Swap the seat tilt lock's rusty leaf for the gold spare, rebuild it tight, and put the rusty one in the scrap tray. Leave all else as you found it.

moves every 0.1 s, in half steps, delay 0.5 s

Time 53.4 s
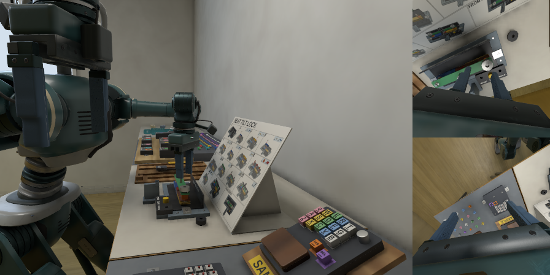C509 R461514328500600499510501600110e386470325 L484561439500600500451500413046e483514515

L499510502498500499460
L499504502500500500460
L500500500500500500467
L500500500
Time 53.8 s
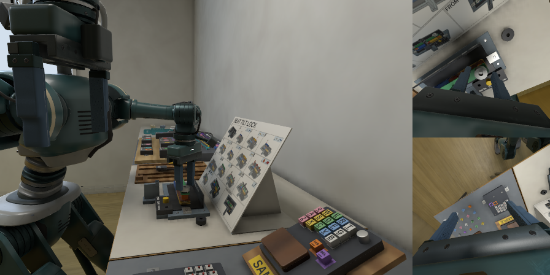C509 R461514328500600499510501600110e386470325 L485569437500600500447500415046e483518513

hold
hold
hold
L500500500500454500500
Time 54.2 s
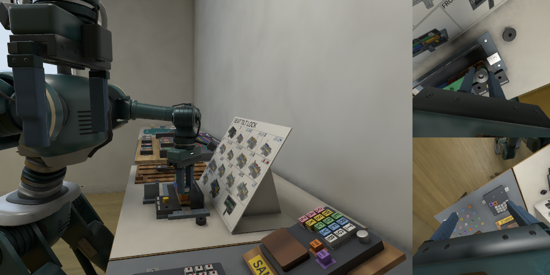C509 R461514328500600499510501600110e386470325 L485570438500600500447500415029e483519513

L500500500500408500500
L498498499500388500500e500502500
L498498499499388502500
L498498499499388502500
L499496497499388502500
L497496496499388502500e500504496
L497496496499388502500
